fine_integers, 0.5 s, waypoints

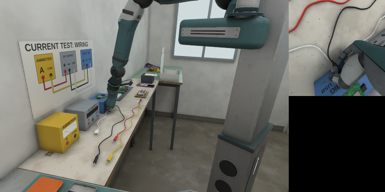R 553 207 21, 67 -28 -69, -43 61 -67, 0, tips 19 34 106, 19 54 109, 6 45 63. Base. Camera -238 698 412, 68 -65 -33, -68 -73 4
55309,20731,2083,-9252,22845,-7499,28,1886,3417,10650,1867,5412,10875,648,4477,6280,0,0,0

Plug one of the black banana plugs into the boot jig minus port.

55277,20777,2158,-9250,22850,-7484,1108,1854,2542,10782,1701,6611,10847,646,4377,6580,-17,0,-2
